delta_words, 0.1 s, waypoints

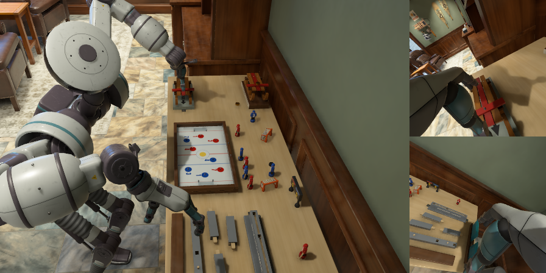R -74 776 585, 0 100 0, 99 0 -16, 119, tips 21 -14 152, 30 130 154, 6 130 155. L -113 989 1725, 7 100 4, 15 3 -99, 119, tips 22 13 152, 34 -129 154, 9 -130 155. Base. Camera 1127, 1 63 78, 100 -2 0

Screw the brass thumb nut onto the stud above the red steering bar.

R right 0 L right 30 up 10 tipnear 1 close 15t500488501i500510501m500511500 B500500500
